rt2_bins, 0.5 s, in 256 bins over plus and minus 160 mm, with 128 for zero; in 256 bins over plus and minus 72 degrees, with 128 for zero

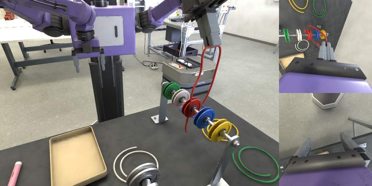R 349 -82 965, 0 0 -100, 0 100 0, 94. L 694 222 1144, 57 11 -82, 80 15 58, 4. Camera 1030 -42 1242, -82 21 -52, 25 97 1

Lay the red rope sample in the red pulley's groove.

0 128 128 128 128 128 128 0 133 103 98 125 142 128 255
